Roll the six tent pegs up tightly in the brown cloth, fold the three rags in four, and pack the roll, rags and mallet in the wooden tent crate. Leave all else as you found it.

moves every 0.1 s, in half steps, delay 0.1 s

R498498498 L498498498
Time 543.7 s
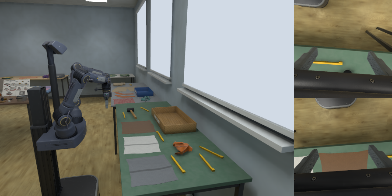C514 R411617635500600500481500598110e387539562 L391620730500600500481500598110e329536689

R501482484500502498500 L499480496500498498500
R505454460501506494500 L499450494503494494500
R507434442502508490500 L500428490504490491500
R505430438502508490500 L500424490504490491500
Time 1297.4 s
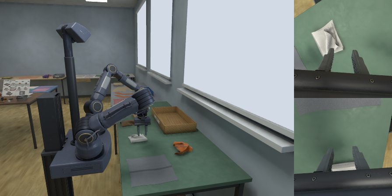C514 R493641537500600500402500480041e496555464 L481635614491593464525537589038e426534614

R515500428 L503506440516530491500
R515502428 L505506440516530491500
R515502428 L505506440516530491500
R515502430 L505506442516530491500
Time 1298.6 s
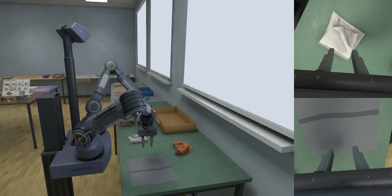C514 R502642501500600500402500480041e486550432 L484639584496600497572505569038e430527602

hold
R504502476500498500500 L506502467500514498500
R508504455 L514506433501528496500
R512504443 L517508416501534496500
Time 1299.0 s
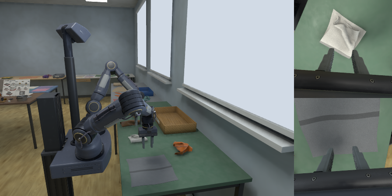C514 R503642498500600500402500480041e485550431 L485640580497600497577505564038e431528601

R512504443500498500500 L519508416503536496500
R510504447e478502463 L519508418503534496500
R510504447500498500500 L517506420501534496500
R512504447 L516506422501534496500
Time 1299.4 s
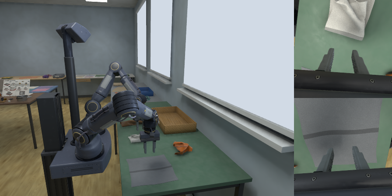C514 R506643487500600500402500479041e480549423 L489642562499600499590502543038e441530596

R512504447500498500500 L517508420500532498500
R512506447 L517514418500522498500
R511510449 L516518422500512498500
R511516449 L517522420
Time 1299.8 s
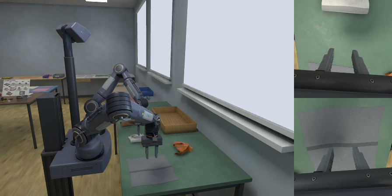C514 R509645475500600500403500477041e474549417 L493644545500600500597500524038e451533588

R511520451e488514475 L516522422
R511522453e491518474 L514522421
R509522453 L514522421
R509522453 L514524421e542534447
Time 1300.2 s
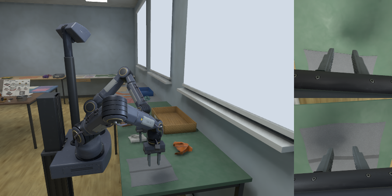C514 R511650465500600500403500477041e471551411 L497649527500600500597500523038e461538577

R510520457 L513522429
R505512472 L508514455
L501504484
R498498502
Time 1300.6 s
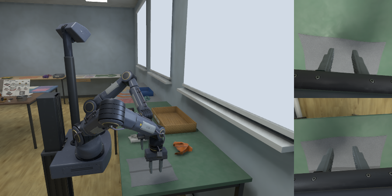C514 R513653457500600500403500477041e469553408 L500653515500600500597500523038e468544566

hold
hold
hold
R497498504
L499498504
